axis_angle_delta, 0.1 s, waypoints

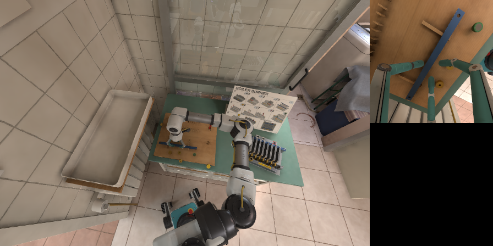R 522 -113 55, 0 0 -100, -86 52 0, 40, tips 0 -26 200, 23 13 200, -23 13 199. Base. Camera 160 -31 991, 47 -18 -86, -36 -93 0

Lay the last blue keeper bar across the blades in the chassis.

position: 0.0 -0.1 -1.0; rotation: -0.63 0.76 0.15 0.2; gripper: 4.0; thumb: 0.0 0.0 0.0; index: 0.0 0.0 0.0; middle: -0.1 0.0 0.0
base: 0.0 0.1 0.0
